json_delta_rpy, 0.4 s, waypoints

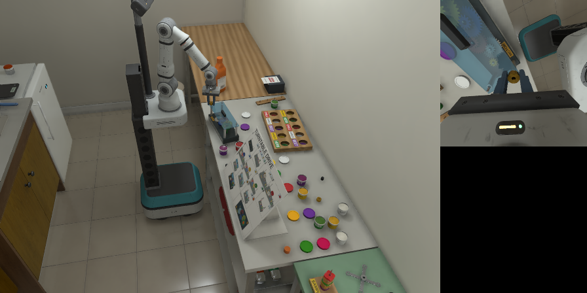R 330 -137 142, 0 -1 -100, -95 32 0, 24. Base. Camera 24 -1991 1462, 14 73 -67, 98 -18 1

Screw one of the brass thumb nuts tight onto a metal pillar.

{"arm": {"position": {"x": 1.0, "y": 0.7, "z": -0.2}, "rotation": {"roll": 0.5, "pitch": -0.5, "yaw": -22.0}, "grip": 0.19}, "base": {"forward": 0.1, "left": 0.0, "turn_left": 0.0}}
